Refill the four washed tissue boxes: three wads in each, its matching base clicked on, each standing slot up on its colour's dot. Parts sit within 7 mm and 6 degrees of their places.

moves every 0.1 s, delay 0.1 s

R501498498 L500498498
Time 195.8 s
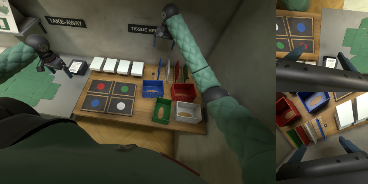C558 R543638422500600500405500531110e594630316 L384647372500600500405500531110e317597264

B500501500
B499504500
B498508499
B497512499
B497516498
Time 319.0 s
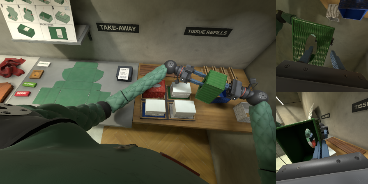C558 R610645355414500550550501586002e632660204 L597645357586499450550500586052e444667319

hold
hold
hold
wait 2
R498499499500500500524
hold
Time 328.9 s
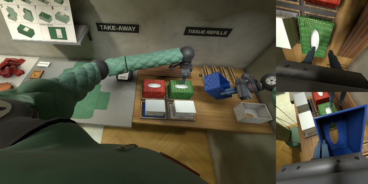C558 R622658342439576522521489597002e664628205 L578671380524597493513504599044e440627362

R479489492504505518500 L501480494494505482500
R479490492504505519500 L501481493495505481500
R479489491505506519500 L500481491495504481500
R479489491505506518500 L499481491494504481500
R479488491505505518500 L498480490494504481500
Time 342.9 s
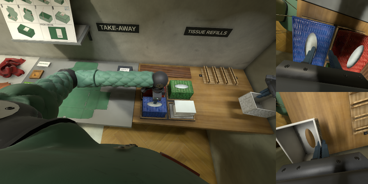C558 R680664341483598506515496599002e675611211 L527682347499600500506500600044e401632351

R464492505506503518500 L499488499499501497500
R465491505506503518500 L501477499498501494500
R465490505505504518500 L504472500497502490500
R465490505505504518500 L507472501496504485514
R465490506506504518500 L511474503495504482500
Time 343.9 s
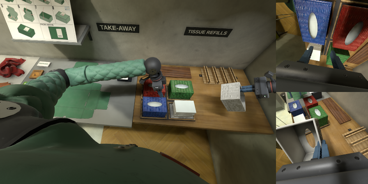C558 R645656348430565532534491594002e662632206 L538663350539591486518508598058e392630349

R466489506506503518500 L530487513495504481500
R466489505506503518500 L530487513494504481500
R466488505506504518500 L530487514494504481500
R467488505506504518500 L530487514495504481500
R469489504506504517500 L528487513495504481500
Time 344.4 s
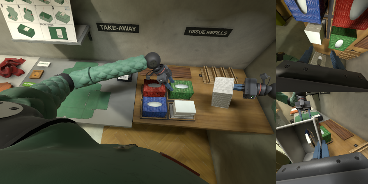C558 R627651351416535542543494590002e649646205 L555657357565571473529510595058e397636346

R470490504505504517500 L528486512495504481500
R476490503504503514500 L528486512495504481500
R481492502503502510500 L529487511495504481500
R485493502503502509500 L528487508494504481500
R486494502503502508500 L528488504494504481500
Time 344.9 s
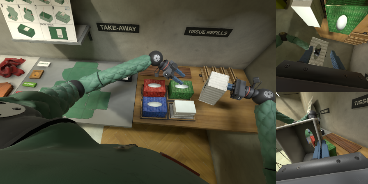C558 R614646354413509549549499587002e635658204 L571651364582542461540508591058e409646341

R490496501502501505500 L528489499495504481500
L526490496495504482500
L523492493495503484500
L519494492496502487500
R498498499 L513495493498502491500
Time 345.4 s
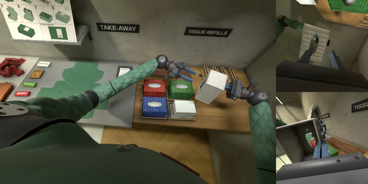C558 R611645355414501551551500586002e629662204 L585646364587510452548503587058e427658330

L508497493499501494500
L504497496
L500498498499500499500
hold
hold
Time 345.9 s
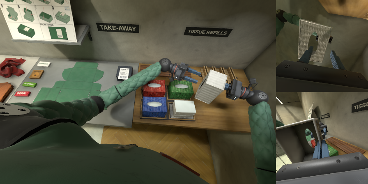C558 R610645355414501551551500586002e629662205 L590645362587500450550500587058e434662326

L509498494501500499500e512498505
L518498489501501499500
R499498499500500501500 L520498489
L515499491
L507499495
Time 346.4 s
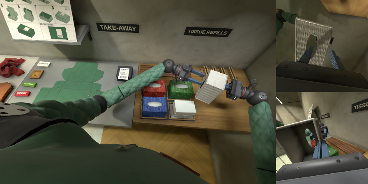C558 R610645355414500551551500586002e629662205 L596645359586499449551500586058e438662326

hold
hold
L498498499500500500462
hold
hold
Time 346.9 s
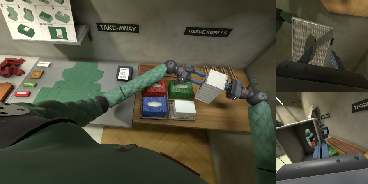C558 R610645355414500551551500586002e629662205 L598645358586499449551500586058e440662326

hold
hold
hold
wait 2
R499498499500500500524
hold
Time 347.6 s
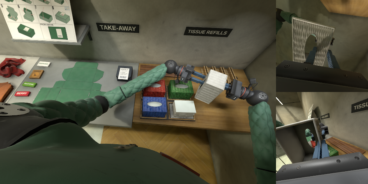C558 R610645355414500551551500586002e629662205 L598645357586500449551500586036e440662326

hold
hold
hold
hold
R505499495 L494499502500500501500
R517498488 L486499507501499503500
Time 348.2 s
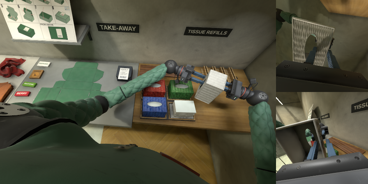C558 R611645354414500551551501586026e629662204 L597645358586500449551500586036e439662326

R530498481500500499530 L482500509503498507500
R538498476 L483501506504497513500
R541498475500500500540 L485501502505496517500
R536499477500500500540 L487501499505495518500
R527499483500500500540 L488501496505495518500
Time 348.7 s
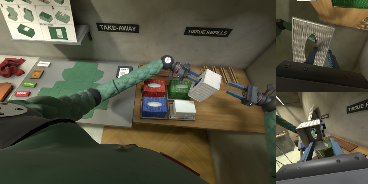C558 R629645344414501551551500586065e634658197 L590646361586521455546504589036e429656334

R519498488500500500527 L488501493505496518500
R510498493 L489500491505496518500e492472528
R503498496 L490499488505496518500
L491499486505496518500
L491499484505495518500
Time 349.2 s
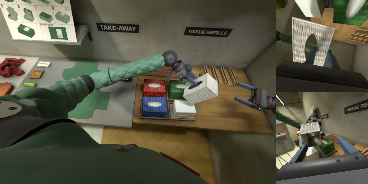C558 R636645339414501551551500586100e637655194 L585647357578553465536508593036e421642348

L491498484505495519500
L491498484505496519500
L492499484505496518500
L492501486505496518500
L491503488505495518500
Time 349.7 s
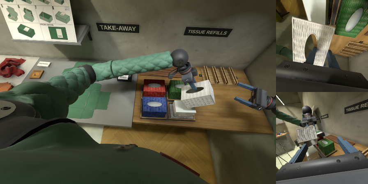C558 R636645339414501551551500586100e637655194 L581648348555581479523509597036e427630360

L492503489505495519500
L492506490505496519500
L492508492505496518500
L492510494505495518500
L493510495505495518500
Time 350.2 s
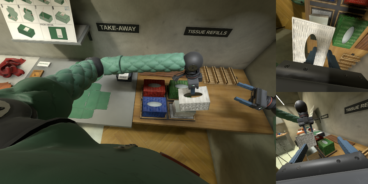C558 R636645339414501551551500586100e637655194 L577652344529595491513506599036e437624365

L494510496504496517500
L494510498504497514500
L495509500503497511500
L496506499502498508500
L497503499501499505500
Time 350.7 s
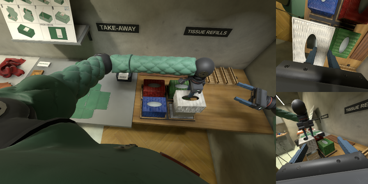C558 R635645339414501551551500586100e636655194 L575658344504600499505501600036e449619367

hold
hold
L499498499500500500500
hold
L500503499
L500513499
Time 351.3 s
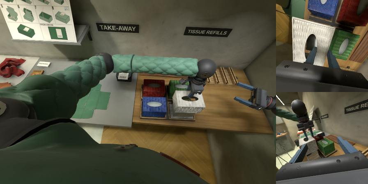C558 R636645339414501551551500586100e636655193 L575659343500600500505500600036e451619367

L500523499
L499529499
L499530499500500501500
L500527498501500501500
L501521496502500501500
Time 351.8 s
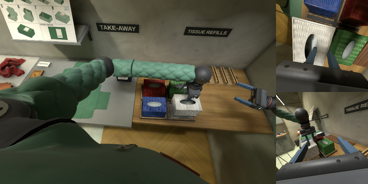C558 R636645339414501551551500586100e636655194 L575673343499600500505500600036e451625363

L501517495503500502500
L500512496e510501499
L499508497
L497504499501500500500
L495501500
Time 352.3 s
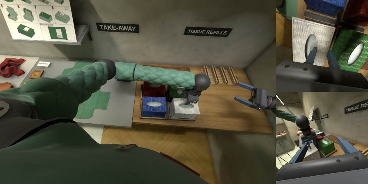C558 R635645340414501551551501586100e636655194 L576680342497600503505497600036e453626363

L494500500500500499500
L495499499499500498500
L497499500500500498500
L499499502
L500500504499500499500
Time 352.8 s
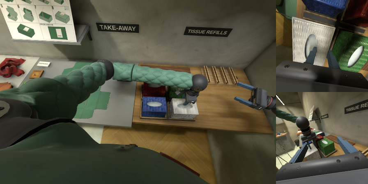C558 R636644339414501551551500586100e637655194 L574681342499600504505496600036e450626362

L500501504497500499500
L499501502496500500500
hold
hold
hold
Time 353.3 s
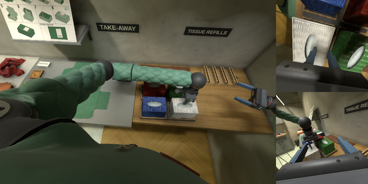C558 R636645340414501551551500586100e637655194 L575682344500600499505501600036e450627362

L498501500
L498503499
L499505499
R499499500 L499507499
L499510499
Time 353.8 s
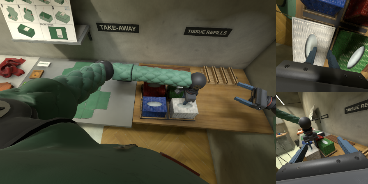C558 R636645340414501551551500586100e637655194 L575683344500600499505501600036e450627362

L498512499
L499513499
L499514499
L499510499
L499504499
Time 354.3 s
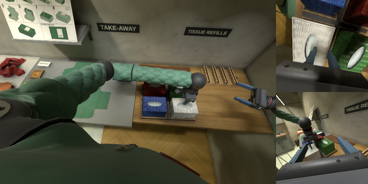C558 R636645340414501551551500586100e638655195 L576683345500600500505500600036e451627363

L499500499
L499496499
hold
hold
hold
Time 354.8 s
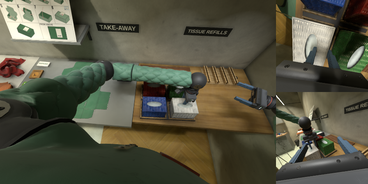C558 R636645340414501551551501586100e636655194 L575682344500600500505500600036e450627362

hold
L498497499
hold
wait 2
L499499500
L498500501500500500510
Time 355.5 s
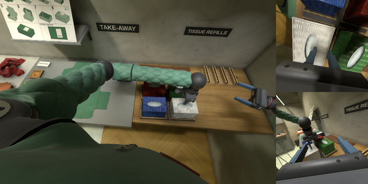C558 R636645340414501551551500586100e637655194 L575682344500600500505500600036e450627362

L498500501500500500508
L498499500
hold
hold
hold
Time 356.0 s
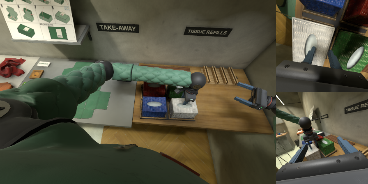C558 R636645340414501551551500586100e637655194 L575683344500600500505500600044e449627362

L499497499
L499485499
L497472498500500500540
L489463494500500500540
L480459488500500500540
L472462484500500500540e484488508
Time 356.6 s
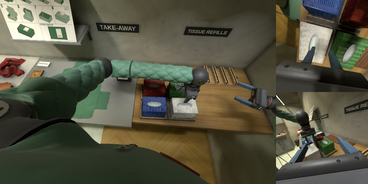C558 R636645340414501551551500586100e636655194 L570669342500600500505500600067e447623365

L468465482500500500533
L470472483
L476478485
L483484489e492491506
L488489492e495487508
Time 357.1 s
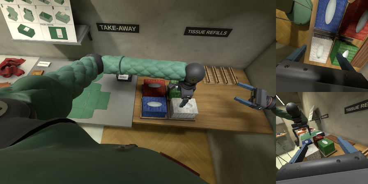C558 R636645340414501551551500586100e637655194 L558656335500600500505500600100e439620367

L493494496e498491505
Le501497502
hold
hold
hold
